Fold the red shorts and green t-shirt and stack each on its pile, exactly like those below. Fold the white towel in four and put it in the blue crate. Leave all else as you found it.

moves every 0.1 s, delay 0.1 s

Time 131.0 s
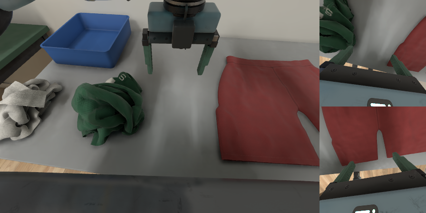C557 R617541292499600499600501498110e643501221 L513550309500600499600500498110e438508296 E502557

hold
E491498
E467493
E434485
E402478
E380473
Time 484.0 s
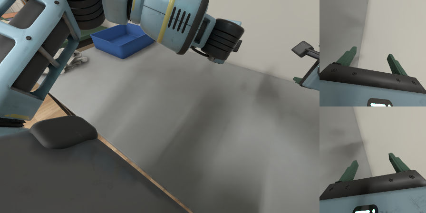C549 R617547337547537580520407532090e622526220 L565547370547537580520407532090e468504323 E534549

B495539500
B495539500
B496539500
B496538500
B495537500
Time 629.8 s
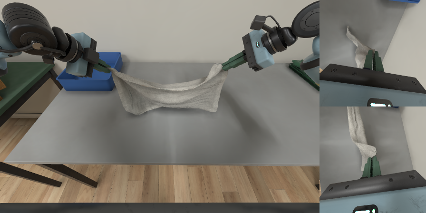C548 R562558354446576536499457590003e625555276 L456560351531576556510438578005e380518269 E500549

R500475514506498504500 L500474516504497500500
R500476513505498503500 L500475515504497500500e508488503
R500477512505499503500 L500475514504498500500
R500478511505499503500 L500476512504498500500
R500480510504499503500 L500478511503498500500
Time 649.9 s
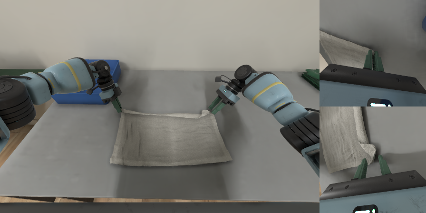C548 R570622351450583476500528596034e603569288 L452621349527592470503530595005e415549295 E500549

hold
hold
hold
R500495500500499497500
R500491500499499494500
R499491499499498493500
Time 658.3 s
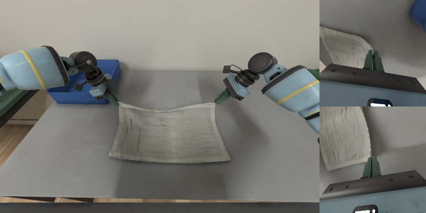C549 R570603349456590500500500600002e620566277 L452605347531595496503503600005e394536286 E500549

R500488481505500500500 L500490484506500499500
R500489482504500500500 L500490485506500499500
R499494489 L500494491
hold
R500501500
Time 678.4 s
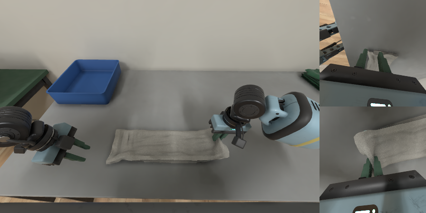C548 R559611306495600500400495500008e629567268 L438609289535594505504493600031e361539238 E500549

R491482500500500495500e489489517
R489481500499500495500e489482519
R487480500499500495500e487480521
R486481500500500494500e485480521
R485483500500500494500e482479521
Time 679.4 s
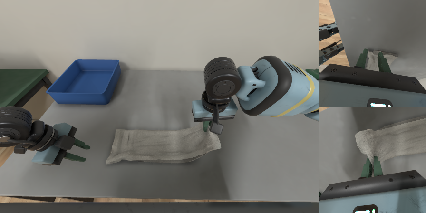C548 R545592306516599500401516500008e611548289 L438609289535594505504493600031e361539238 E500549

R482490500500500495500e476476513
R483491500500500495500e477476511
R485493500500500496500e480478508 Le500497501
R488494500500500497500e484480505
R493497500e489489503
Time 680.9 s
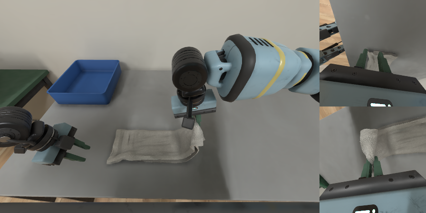C548 R533586306528596500404528500008e595531296 L437609289534594505504493600031e360538239 E500549

B500526499
B500530499
B500532499
B500533499
B500533499
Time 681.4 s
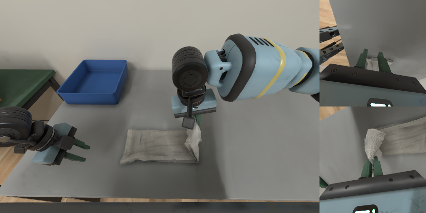C548 R534586306528596500404528500008e595531296 L438609289535594505504493600031e361538239 E500549

B500532499
B500530499
B500526500
B500521500
B500516499
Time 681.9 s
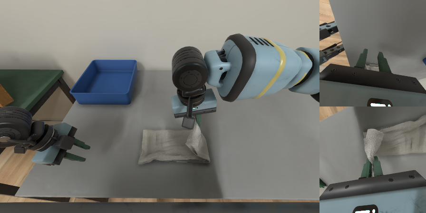C548 R534586306528596500404528500008e596531296 L438609289535594505504493600031e361538239 E500549

B500510499
hold
hold
B500500500
hold
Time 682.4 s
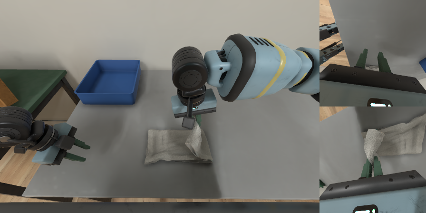C548 R534586306528596500404528500008e595531296 L437609289535594505504493600031e361538239 E500549

hold
hold
hold
hold
hold
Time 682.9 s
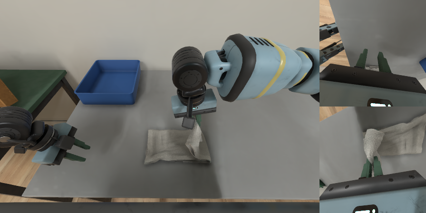C548 R534586306528596500404528500008e595531296 L437609289535594505504493600031e361538239 E500549

hold
R495501500500500498500
R491502500500500497500e485492504
R488504500500500496500e481485504
R487504500500500496500e477485504
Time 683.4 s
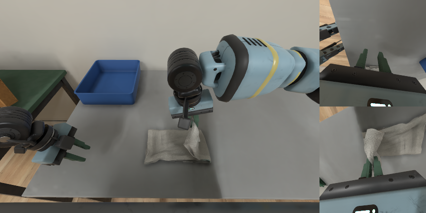C548 R532586306530595500405530500008e592530297 L437609289535594505504493600031e361538239 E500549

R486505500500500495500e474486504
R485506501500500494500e472484503
R484507501500499494500e470486503
R484508500500499494500e471494502
R484510500500500494500
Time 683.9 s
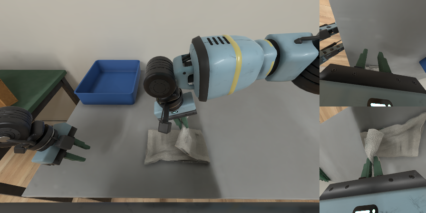C548 R524589306539592500408539499008e577521299 L438608289535594505504493600031e361538238 E500549

R484510501500500494500
R484513500500500493500e468501500
R483511500501500493500e466496498 Le500500500
R483513500500500494500e469503498
R485516500500500495500e471512499
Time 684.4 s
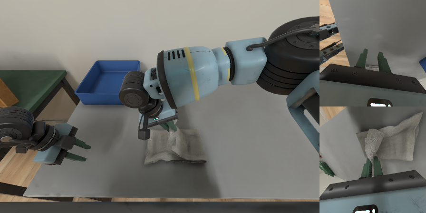C548 R515596307550586501414550499008e560523299 L438609290535594506504493600031e361538239 E500549

R485514501501500495500e473510497
R486517501500499495500
R487518500500499495500
R488518500500500495500
R490517500500500496500
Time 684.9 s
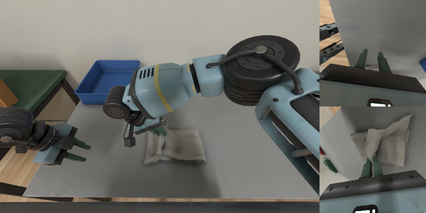C548 R507605307559581501419559499008e545531298 L438609290535594505504493600031e361538239 E500549

R492517500500500497500e486519497
R493517500500500498500e491522498
R494516500500500498500e494525498
R495514500e494522498
R496512500500500498500e495517497
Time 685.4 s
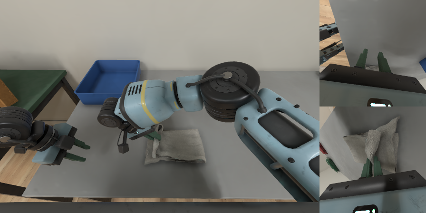C548 R502614306563578501422563499008e538542296 L437609289535594505504493600031e361538239 E500549

R498507500
hold
hold
R500502500500500502500
R500504500500500504510
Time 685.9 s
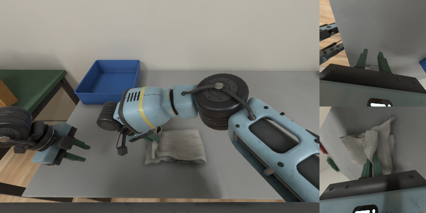C548 R501617306564577501423564499008e537546295 L438609289535594505504493600031e361538239 E500549

R500502500500500506500
R501499500500500508522
R501496500500500509500
R501496500500500509510
R499498501500500510500
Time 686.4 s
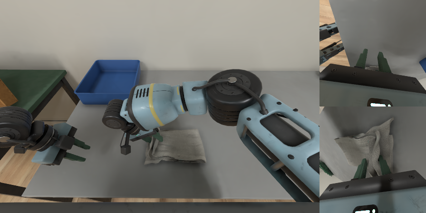C548 R501618306554584501416554499034e544544298 L438609289535594505504493600031e361538239 E500549

R498501500500500510510
R497502500500500511500
R497503500500500513511
R497503500500500515500
R497503500500500516511e528500503
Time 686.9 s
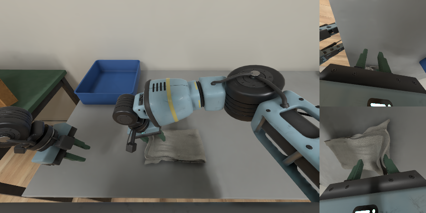C548 R500618306532595501405532499062e558544301 L438609289535594505504493600031e361538239 E500549

R497502500500500515500
R497501500500500514506
R497502500500500512500
R498502500500500510500
R499501500500500506500
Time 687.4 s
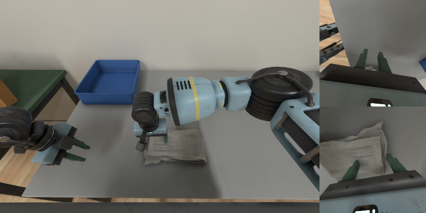C548 R498619306509600500400509499080e569545301 L438609289535594505504493600031e361538239 E500549

hold
hold
R501491500
R502481500500500501500
R504476500500500502500
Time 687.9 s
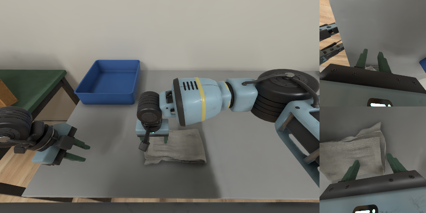C548 R498618306503600500400503499080e572546301 L438609289535594505504493600031e361538239 E500549

R506477500499500502500
R508480501
R510485500500501501500 L501500500
R515488500500503501500e518489497 L505498501500497501500
R520489500500503500500 L511497503500494502503
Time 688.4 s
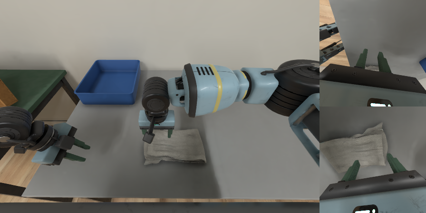C548 R502606306500600500400500499080e579540301 L438609289535594505504493600031e361538239 E500549

R526490501500503500500 L515496504500492502500
R530491501500504500500 L516496504499491502503
R535491501500504500500 L518495505499490502500
R539492500500503500500 L520495505500489503503
R542493500499504500500 L521495505500488503500
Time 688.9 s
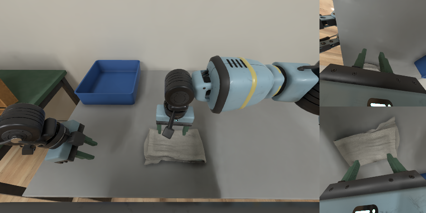C548 R517601307500600500400500506080e594537297 L445607292530595509488494599037e365535249 E500549

R544494501499504500500e539494481 L521495505499488503503
R544495501500504499500 L522496505499487503500
R544496501500504499500 L524496506500487503504
R542497501500504500500 L525497506499486503500
R540497501500505500500 L525497506499485504503e530489534
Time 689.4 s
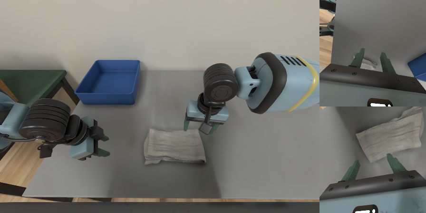C548 R541598308500600500401500514080e615535286 L458604295521597515466493594047e375531266 E500549

R538498501500505500500 L526497506499485504500e533488533
R536498501500505500500 L526497506499485504504
R535498501500506499500e523499476 L526498506499485504500
R535498501500506499500e519497477 L527499505499485504503
R534499500500505500500 L527500505499484503500
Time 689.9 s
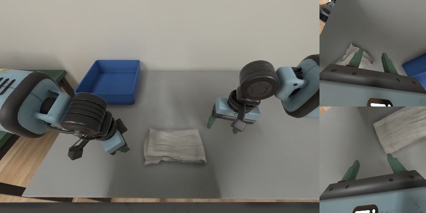C548 R562596309500600500403500524080e630535273 L472603298508598517441491581054e394527284 E500549

R533499500500505500500 L528500505499484503500
R532499501500505500500 L527501505499484503500
R530499501500505500500 L527501505499485503505
R528499500499505500500 L527502504498485503500e537499512
R526499500500504499500 L527503504498485502500
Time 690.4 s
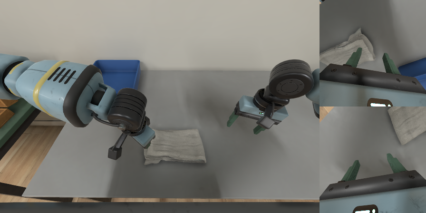C548 R580596309499600500406499533080e640536260 L487603301496599515421488560062e415527295 E500549

R524500501500504499500 L526503505499485502500
R522501501500504500500 L525504504499485502504
R520500501500503500500 L525503504499486502500
R517499500500502500500 L524504503498486503500
R510499500 L523505503498487503500
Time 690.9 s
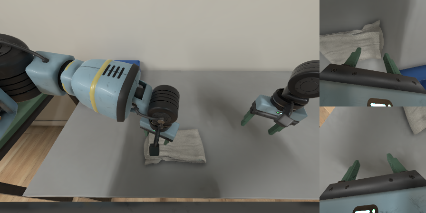C548 R593596310500600500408500540080e644537252 L501605304488599510408485535066e434529299 E500549

R503500500500501500500 L522505503499488502504
L520504503499488501500
L519505503499489501500
L519505502499490502500
L517504502499491502500
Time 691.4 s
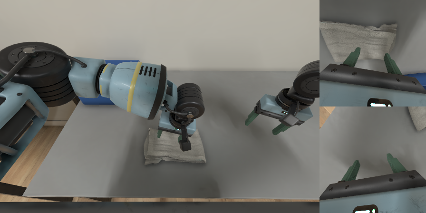C548 R595596310500600500409500541080e645537250 L513608306482598504402482513070e449533300 E500549

L515504502500492501500
L513504502500493501503
L507503501500495501500
L502501500500498500500
L500500500
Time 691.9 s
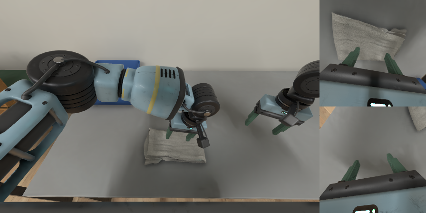C548 R595596310500600500409500541080e645537250 L521610307479598500402479498073e458536299 E500549

hold
hold
hold
B500498500
B500492500
B500484500
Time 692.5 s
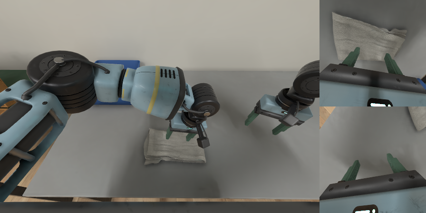C548 R595596310500600500409500541080e645537250 L521610307479598500402479499073e459536299 E500549

B500476501
B500472501
B500471500
B500473500
B500478500
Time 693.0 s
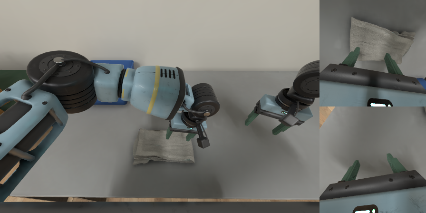C548 R595596310500600500409500541080e644537250 L521610307479598500402479499073e458536299 E500549

B500486500
hold
hold
hold
hold
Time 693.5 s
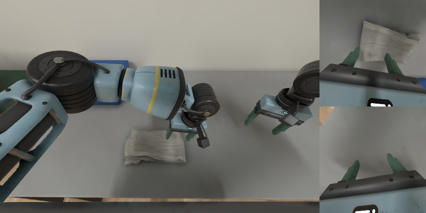C548 R595596310500600500409500541080e645537250 L521610307479598500402479499073e458536299 E500549

hold
hold
hold
hold
L501504500
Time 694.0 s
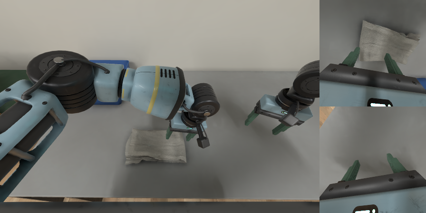C548 R595596310500600500409500541080e645537250 L521610307479598500402479499073e458536299 E500549

L502509500
L502513500
L502515500
L502516501
L502517501
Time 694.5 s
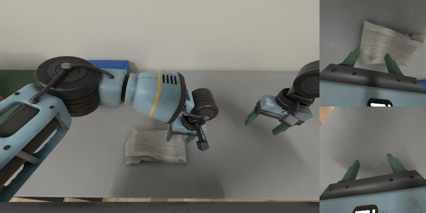C548 R595596310500600500409500541080e645537250 L522615307479598500402479499073e460539298 E500549

L502517500
L502515500
L502513500
L502510500
L501506500
